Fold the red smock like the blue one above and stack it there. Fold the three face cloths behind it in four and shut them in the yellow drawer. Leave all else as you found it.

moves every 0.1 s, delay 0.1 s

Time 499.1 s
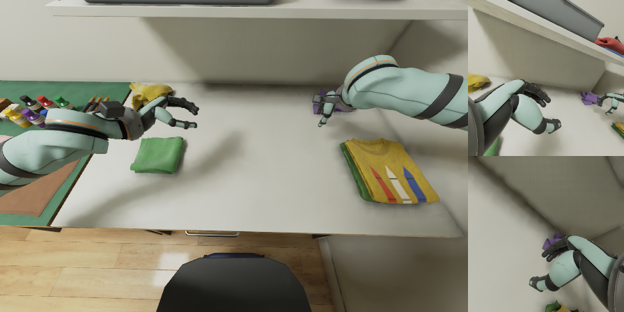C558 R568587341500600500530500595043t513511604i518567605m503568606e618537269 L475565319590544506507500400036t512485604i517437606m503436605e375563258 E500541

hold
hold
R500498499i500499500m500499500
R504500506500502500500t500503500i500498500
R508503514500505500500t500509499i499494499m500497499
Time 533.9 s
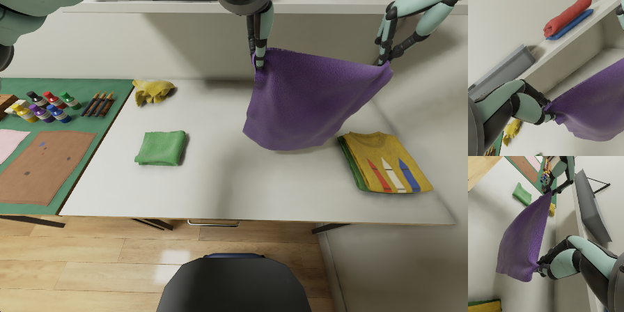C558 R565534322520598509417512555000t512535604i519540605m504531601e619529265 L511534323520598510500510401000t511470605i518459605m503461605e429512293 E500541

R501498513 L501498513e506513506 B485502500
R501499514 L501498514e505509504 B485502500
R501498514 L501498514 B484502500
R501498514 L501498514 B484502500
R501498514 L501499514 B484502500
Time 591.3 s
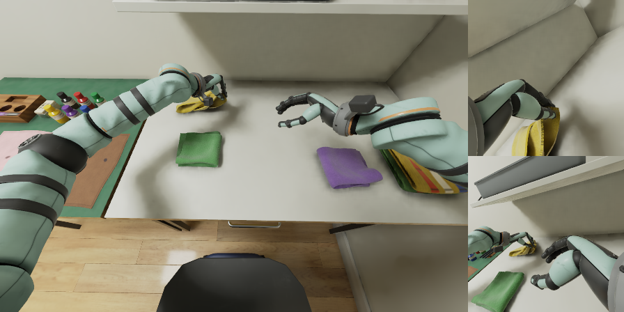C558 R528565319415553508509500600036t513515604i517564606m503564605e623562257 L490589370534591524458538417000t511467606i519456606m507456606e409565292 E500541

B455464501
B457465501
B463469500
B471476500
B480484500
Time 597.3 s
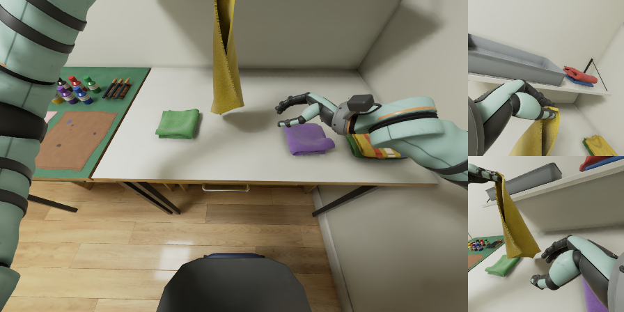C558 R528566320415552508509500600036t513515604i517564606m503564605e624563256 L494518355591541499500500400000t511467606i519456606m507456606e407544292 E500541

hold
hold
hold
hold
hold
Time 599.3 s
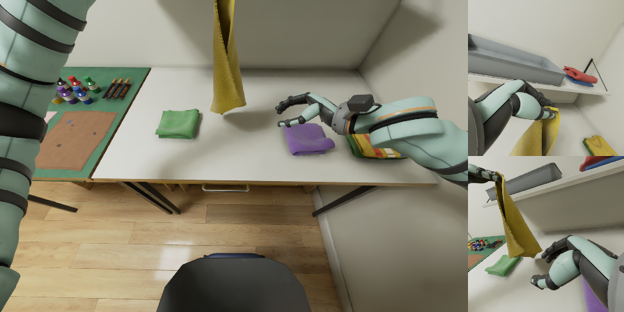C558 R528566320415552508509500600036t513515604i517564606m503564605e624563256 L494518355591541499500500400000t511467606i519457606m507456606e407544292 E500541

hold
hold
hold
hold
hold
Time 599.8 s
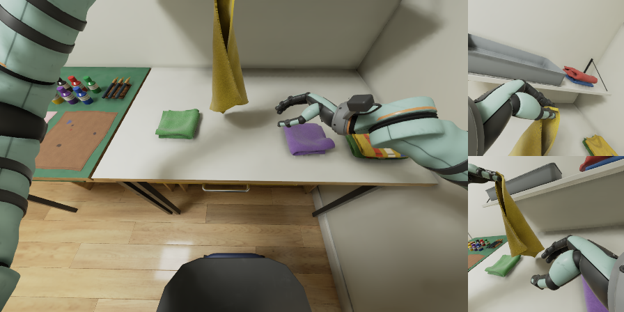C558 R528566320415552508509500600036t513515604i517564606m503564605e624563256 L494518355591541499500500400000t511467606i519457606m507456606e407544292 E500541

hold
hold
hold
hold
hold
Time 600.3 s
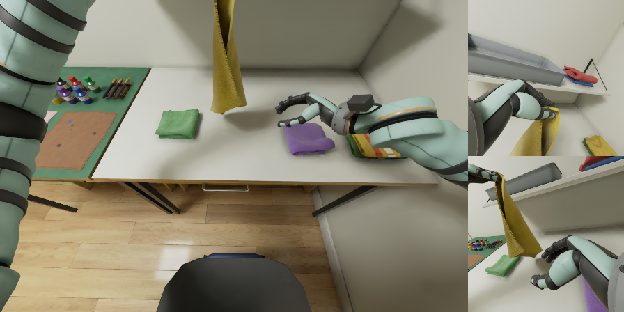C558 R528566320415552508509500600036t513515604i517564606m503564605e624563256 L494518355591541499500500400000t511467606i519457606m507456606e407544292 E500541

hold
hold
hold
hold
hold
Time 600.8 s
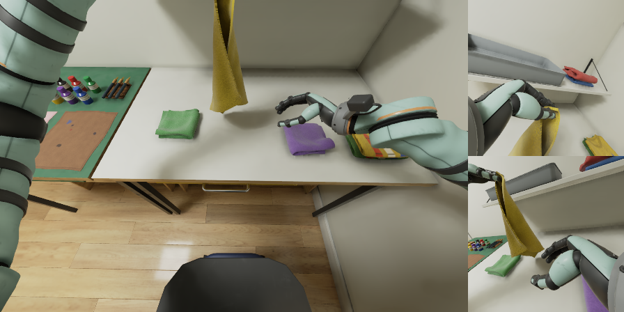C558 R528566320415552508509500600036t513515604i517564606m503564605e624563256 L494518355591541499500500400000t511467606i519457606m507456606e407544292 E500541

hold
hold
hold
hold
hold
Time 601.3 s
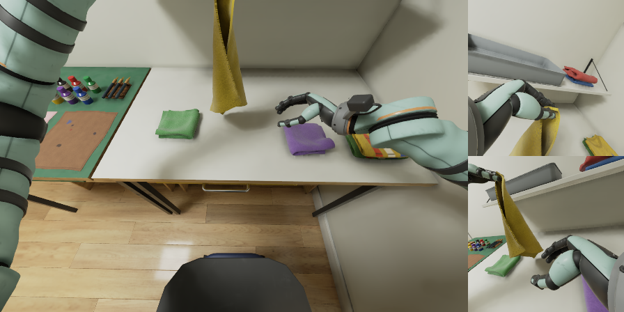C558 R528566320415552508509500600036t513515604i517564606m503564605e624563256 L494518355591541499500500400000t511467606i519457606m507456606e407544292 E500541

hold
hold
hold
hold
hold
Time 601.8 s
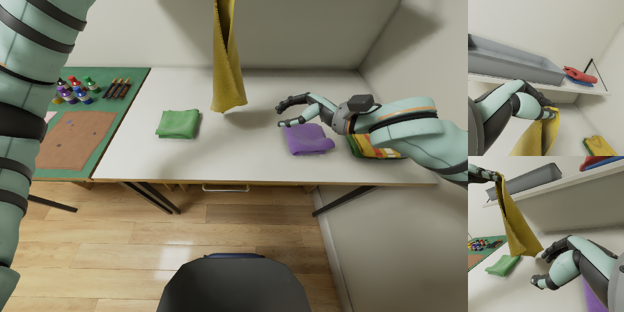C558 R528566320415552508509500600036t513515604i517564606m503564605e624563256 L494518355591541499500500400000t511467606i519457606m507456606e407544292 E500541

hold
hold
hold
hold
hold
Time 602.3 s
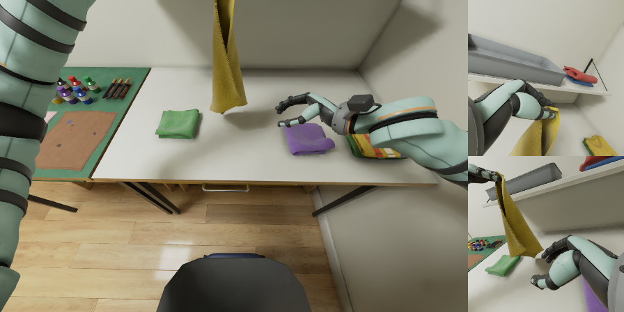C558 R528566320415552508509500600036t513515604i517564606m503564605e624563256 L494518355591541499500500400000t511467606i519457606m507456606e407544292 E500541

hold
R499499500t500501500i500498500
R497498504500497499500t500502500
R495497510500494499500t501510499i500493499m500497500
R493497514500492499500t500502500i500498500m500498500 L499498499
R492497517500490498500t500506499i500495499m500498500
R491497518500488498500t500498500i500501500m500498500
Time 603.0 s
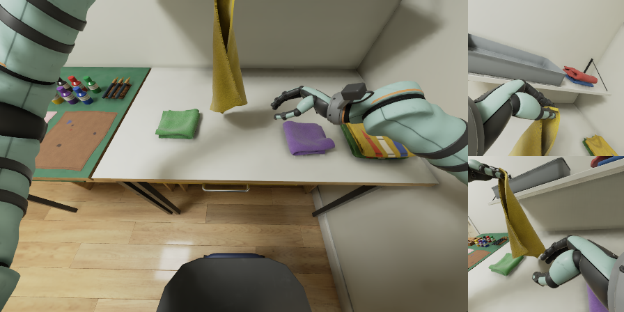C558 R525565326416554497496500600027t513520604i517559605m503562605e620562262 L494518355591541500500500400000t511467606i519456606m507456606e407544292 E500541

R489497518500488498500
R486498517501492498500m500499500
R485500515501496499500
R484501513500498500500
R484502511
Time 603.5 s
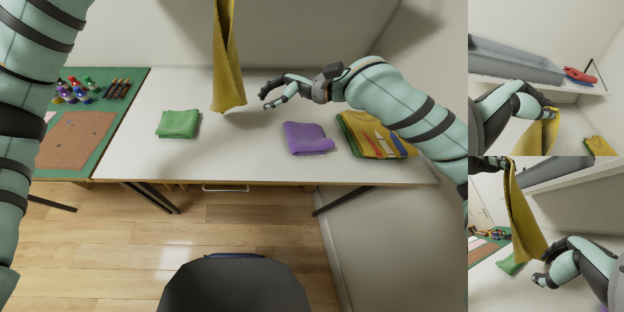C558 R518565335419556485482500598028t513519604i517560605m503560605e613563271 L494518355591541500500500400000t511467606i519456606m507456606e407544292 E500541

R486502509
R488502507
R493500504
hold
L500498498
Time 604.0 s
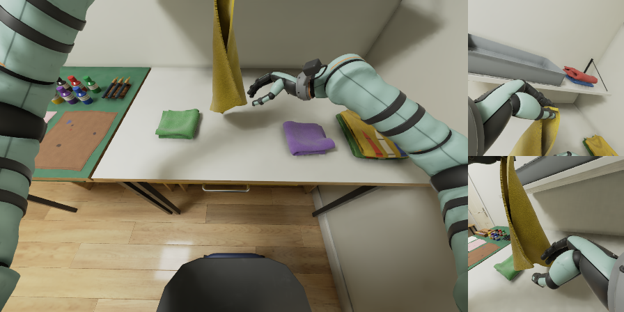C558 R513567339419556485482500598029t513519604i517560605m503560605e607565277 L494518355591541499500500400000t511467606i519456606m507456606e407544292 E500541

hold
R499499498
R497499499
R494500499
R492501499
R491501499
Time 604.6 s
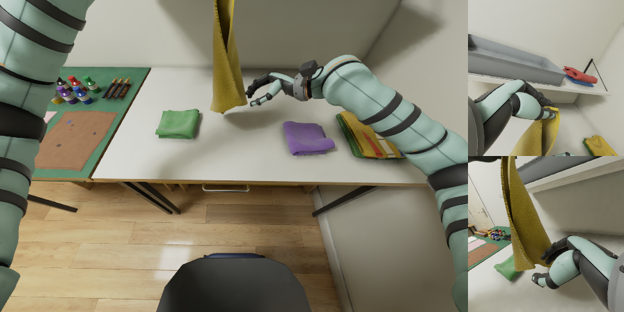C558 R510568339419556485482500598029t513519604i517560605m503560605e605566278 L494518355591541499500500400000t511467606i519456606m507456606e407544292 E500541

R490501500
R489501499
R489501498
R489501498
R490501498
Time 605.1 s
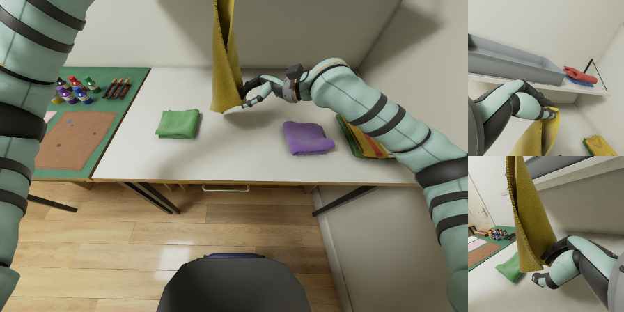C558 R505569339419556485482500598029t513519604i517560605m503560605e602567280 L494518355591541499500500400000t511467606i519456606m507456606e407544292 E500541

R491500498
R492500497
R493500497
R496499498
hold
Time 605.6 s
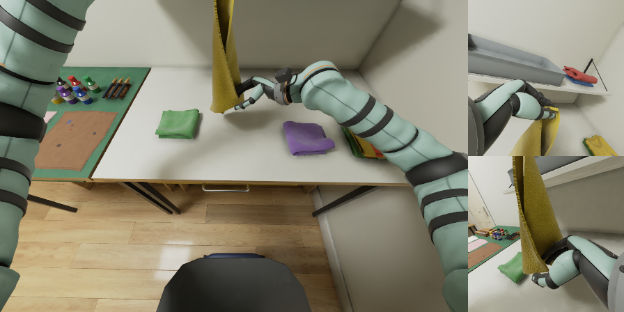C558 R501570339419556485482500598029t513519604i517560605m503560605e599568282 L494518355591541499500500400000t511467606i519456606m507456606e407544292 E500541

hold
hold
Rt500503500i500496500m500496500
Rt500504500i500495500m500495500
hold
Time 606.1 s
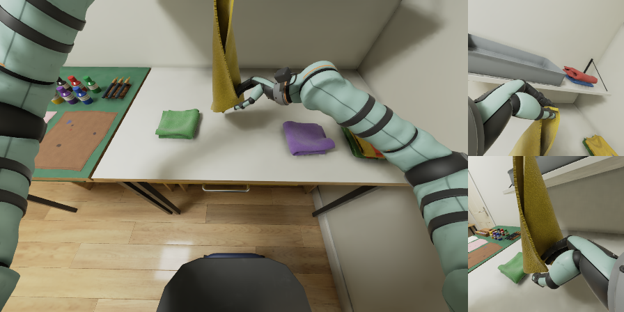C558 R501570339419556485482500598026t513520604i517558605m503559605e599568282 L494518355591541499500500400000t511467606i519456606m507456606e407544292 E500541

Rt500503500i500495500m500495500
Rt500503500i500495500m500495500
Ri500495500m500495500
Rt500503500i500495500m500495500
Rt499503500i500495500m500495500
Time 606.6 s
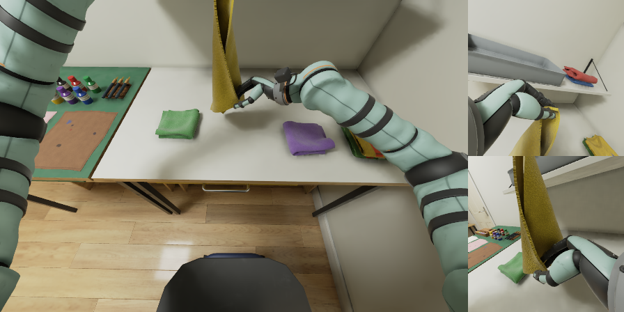C558 R501570339419556485482500598014t513524604i517551605m503551605e599568282 L494518355591541499500500400000t511467606i519456606m507456606e407544292 E500541

Rt499503500i500495500m500495500
Rt500504500i500495500m500495500
Rt500504500i500494500m500495500
Rt500504500i500494499m500495500
Rt500504501i500494499m500495500
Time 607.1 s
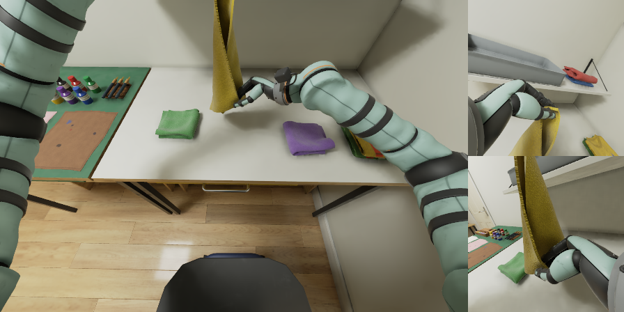C558 R501570339419556485482500598003t513529604i517544606m503544605e599568282 L494518355591541499500500400000t511467606i519456606m507456606e407544292 E500541

Rt500505500i500494498m500494500
Rt500507499
Rm500497498
Rt502518494i498489495m501494496
Rt503528489i497483492m501491495
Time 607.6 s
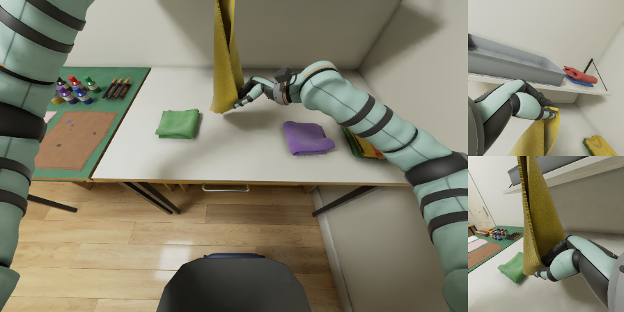C558 R501570339419556485482500598000t512528606i517542605m503540606e599568282 L494518355591541499500500400000t511467606i519456606m507456606e407544292 E500541

Rt504532485i498480490m501490494
hold
Rm499490494
hold
hold
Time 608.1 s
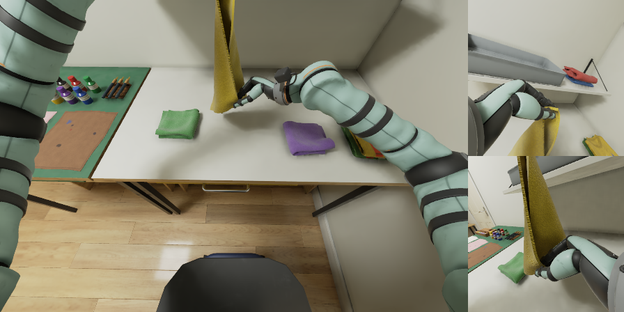C558 R501570339419556485482500598000t511529605i518541605m504539606e599568282 L494518355591541499500500400000t511467606i519456606m507456606e407544292 E500541

hold
Ri497481490
hold
hold
hold
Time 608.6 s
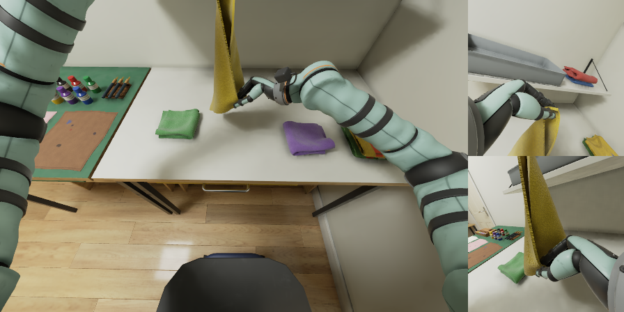C558 R501570339419556485482500598000t511530605i518540605m503539606e599568282 L494518355591541499500500400000t511467606i519456606m507456606e407544292 E500541

Rt506531485m502490494
hold
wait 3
R500498499
R504496500501501498500 L499499499499499503500
R508494501502501497500 L498499499498498505500
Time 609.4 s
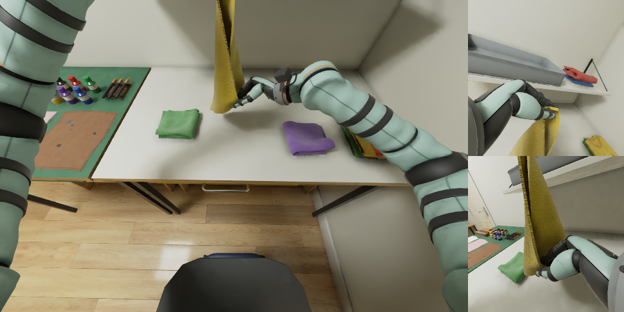C558 R501570339419557485483500598000t511530605i518540605m503539606e600567282 L494518355591541500500499400000t511467606i519457606m507456606e407543292 E500541

R510492501503502496500 L497499498496497508500
R512491501503503494500 L496499498495496511500
R514490501503503494500 L496499498495496512500
R514490502503503494500 L496499498494495511500
R514490502503503494500 L496499499494495511500
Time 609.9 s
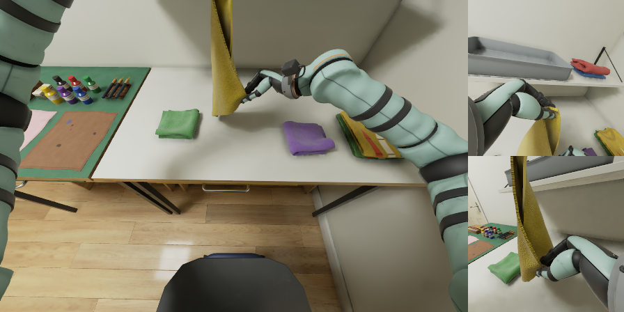C558 R507567340423564491486497599000t511530605i518540605m503539606e603563281 L492519355583555501506493400000t510467606i519457606m507456606e408536292 E500541

R514489502504503494500 L496499499494496512500
R514489503504503493500 L496500498494496512500
R513489503503502493500 L496500498495496511500
R512488503501502494500 L495501499496495511500
R511487503500502494500 L495502499496493511500
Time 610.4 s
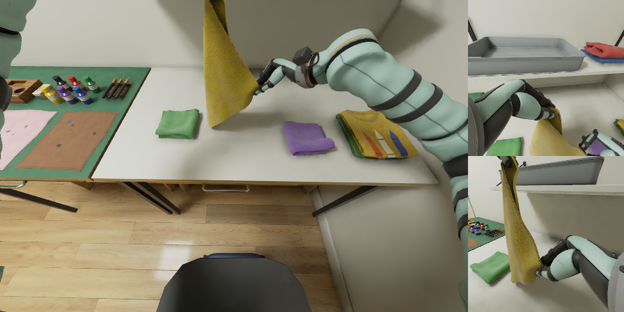C558 R516561343432574500491492599000t511530605i518540605m503539606e606554280 L489521355568573500518484403000t510467606i518457606m507456606e413524292 E500541

R511486504499501493500 L496502498496493511500
R511486505499501493500 L496503498496493511500
R510486505500502493500 L495503499496493511500
R510486505499502493500 L495503499496493511500
R510486504499501493500 L495503498495493511500
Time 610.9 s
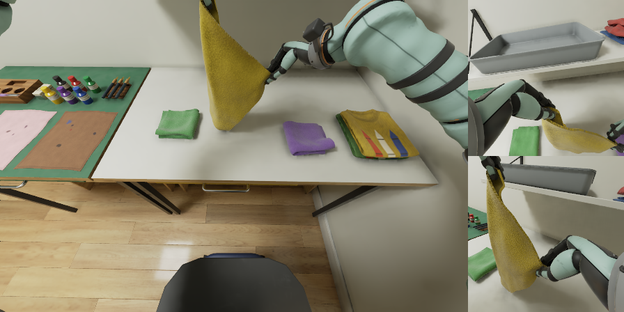C558 R522555346442582501493494600000t511530605i518540605m503539606e606545281 L486524355551586502534481408000t510467606i518457606m507456606e419516292 E500541

R510486504500501493500 L495503498496493510500
R510485505500502492500 L496504498496493510500
R509485505499502492500 L498504498496493511500
R509485505499501493500 L499504499498493512500
R509485505499501493500 L501505499499493512500
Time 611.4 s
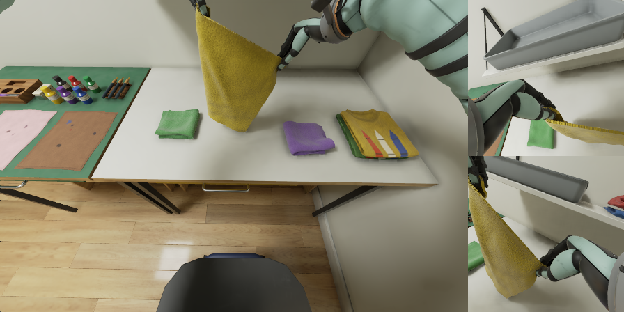C558 R528548349454589500495497600000t511530605i518540605m503539606e604537283 L483527355533595500550483415000t510467606i518457606m507455606e427511292 E500541

R508485504500502492500 L503505498499493511500
R507484504500502491500 L503505498499493511500
R506483504500502491500 L503506498499494511500
R506484504500502492500 L503506498499494511500
R506485504500501492500 L503505498499493511500
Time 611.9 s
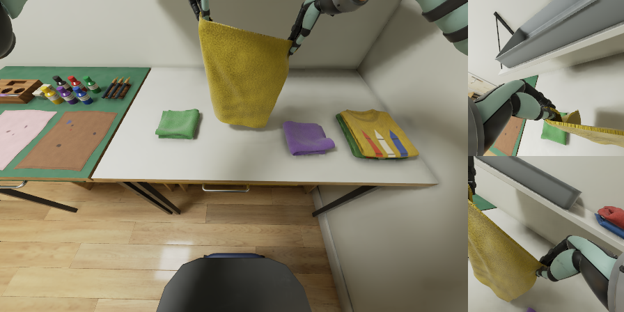C558 R533541352467594500498499600000t511530605i518540605m503539606e600531284 L484531355514599501562492422000t509467606i518457606m507455607e436508291 E500541

R505485504500501492500 L503504498499493511500
R504486503500502493500 L503504498500494509500
R503489502500501495500 L502503498500496507500
R501493501500500497500
hold
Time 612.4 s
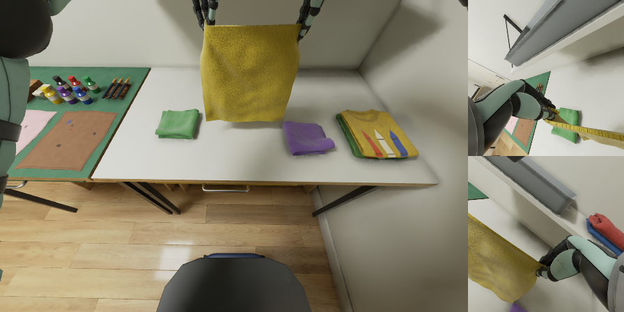C558 R536535355479598500500500600000t511530605i518539605m503539606e595524286 L485534355495600500571503430000t509467606i518457606m508455607e448507291 E500541

R499498498
hold
L499499498
hold
hold
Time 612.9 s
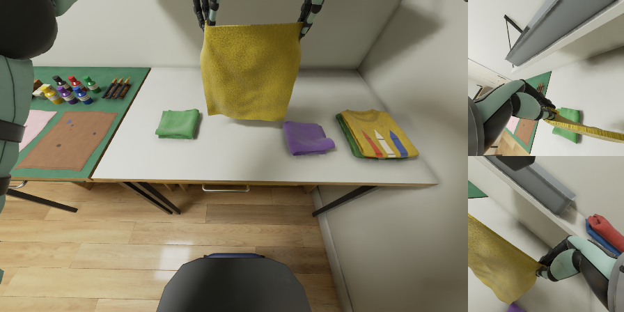C558 R537534355481598500500500600000t511530605i518539605m503539606e595524286 L485534355495600500571504430000t509467606i518457606m508455607e448507291 E500541

L498499497
hold
L499499498
hold
hold
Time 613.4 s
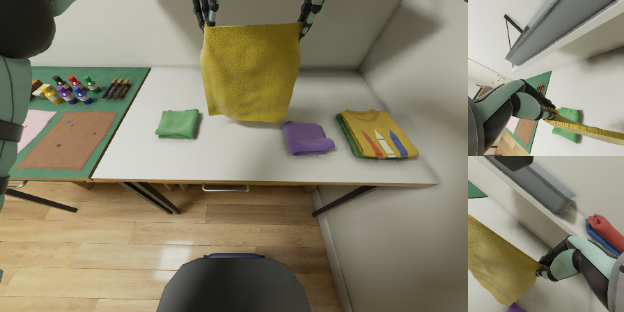C558 R537534355481598500500500600000t511530605i518539605m503539606e595524286 L485534355495600500571504430000t509467606i518457606m508455607e448507291 E500541

hold
hold
hold
hold
hold
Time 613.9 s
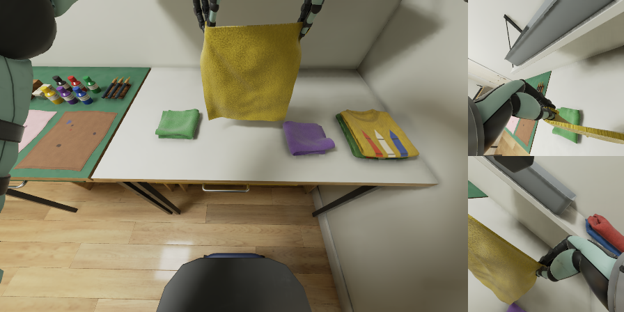C558 R537534355480598500500500600000t511530605i518539605m503539606e595524286 L485534355495600500571504430000t509467606i518457606m508455607e448507291 E500541

hold
hold
hold
hold
hold
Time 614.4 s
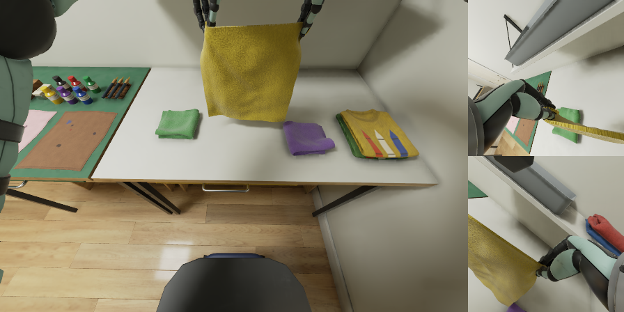C558 R537534355480598500500500600000t511530605i518539605m503539606e595524286 L485534355495600500571504430000t509467606i518457606m508455607e448507291 E500541

hold
hold
hold
hold
hold
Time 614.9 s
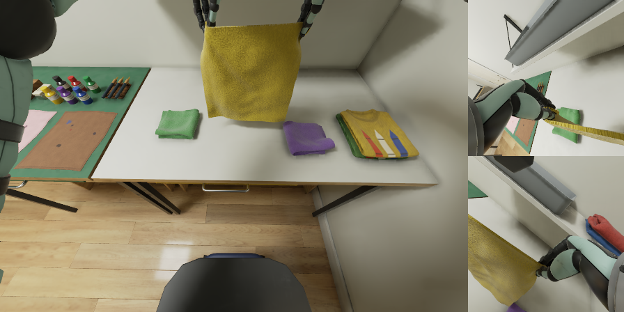C558 R537534355480598500500500600000t511530605i518539605m503539606e595524286 L485534355495600500571504430000t509467606i518457606m508455607e448507291 E500541

hold
hold
hold
hold
hold
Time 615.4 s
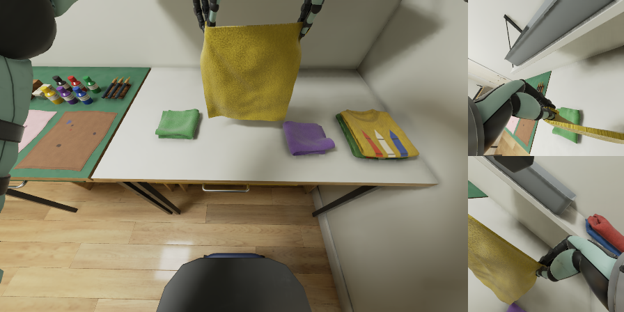C558 R537534355480598500500500600000t511530605i518539605m503539606e595524286 L485534355495600500571504430000t509467606i518457606m508455607e448507291 E500541

hold
hold
hold
hold
R496501503501501500500 L495501502
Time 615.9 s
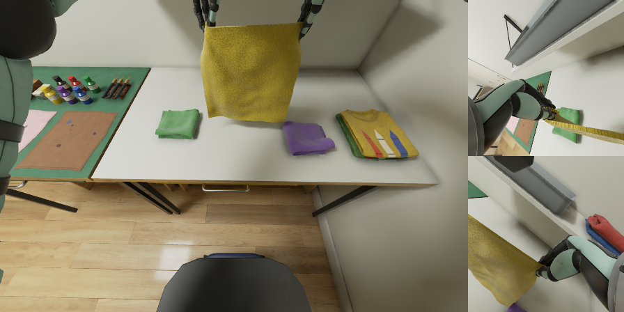C558 R537534355480598500500500600000t511530605i518539605m503539606e595524286 L485534355495600500571504430000t509467606i518457606m508455607e448507291 E500541

R492504507502501500500 L492504507500501500500
R490506510504500500500 L490506511500502500500
R490507512505501500500 L489507512500502500500
R490509510505501500500 L489509510500502500500
R491511508505501500500 L491511508501503500500
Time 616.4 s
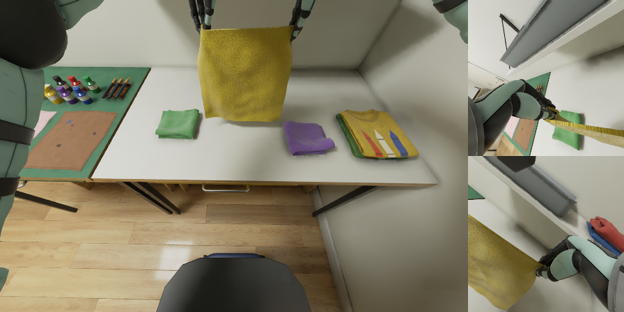C558 R533537360480598505501495600000t511530605i518539605m503539606e592526288 L482538360494600499570503428000t509467606i518457606m508455607e447510293 E500541

R493514504 L493513504501503500500
R496516499502500499500 L495515499500503500500
R498517495 L497517494500504500500
R499516491499500499500 L499518490500504499500
R499516488498500498500 L499516487
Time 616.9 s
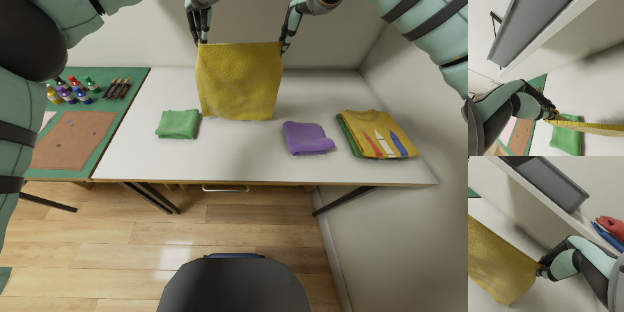C558 R530546362481598510502490599000t511530605i518539605m503539606e593532289 L479546362494600500565504424000t510467606i518457606m508455607e440515295 E500541

R499515486498500498500 L499515486500502500500
R500514485498500499500 L499514484499503500500
R500514484497500499500 L499513483499502500500
R499514483 L499513483500502500500
R500513483498499499500 L499514483500503500500
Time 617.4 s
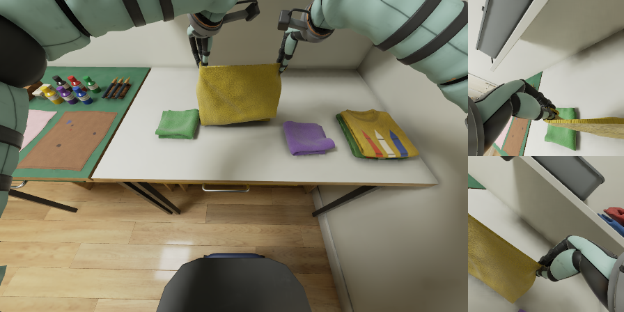C558 R530556355484598507502494600000t511530605i518539605m503539606e596535287 L479556355495600501561504421000t510467606i518457606m508455607e432517295 E500541

R500512483498499498500 L500513483499503500500
R500513483498500498500 L500512483499503500500
R499513483 L499513482499503500500
R499512482499500499500 L499513482499503500500
R499512482498500499500 L499513482499503500500
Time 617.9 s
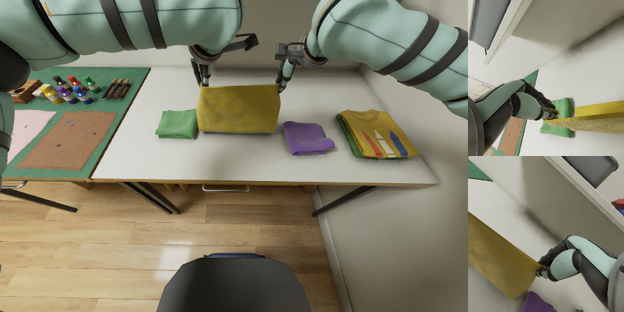C558 R530565345486599504501496600000t511530605i518539605m503539606e601537284 L479565345495600501556504417000t510467606i518457606m508455607e425518294 E500541

R500512483498500499500 L499512483500503500500
R500512483 L500512483500503500500e493509501
R500513483499500499500 L500513482499503500500
R500513483498500498500 L499513482499503500500
R499512482 L499512482499503500500
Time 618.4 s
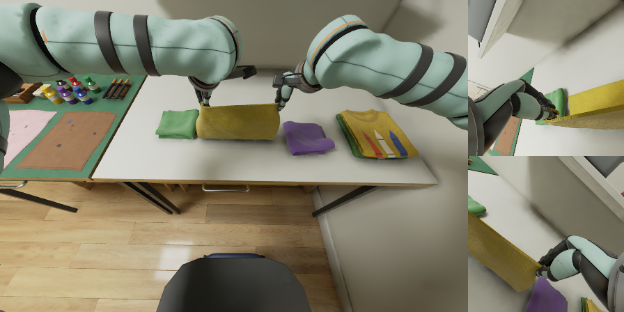C558 R530572336488599502501498600000t511530605i518539605m503539606e604539283 L479572336495600501552503414000t510467606i518457606m508455607e422521294 E500541

R499512482499500499500 L499512483499504500500
R500512482499500499500 L499513482500504500500
R499512483498499499500 L500513482500504500500
R499512483498499498500 L500512482499504500500
R500513482498500498500 L499512482499504500500
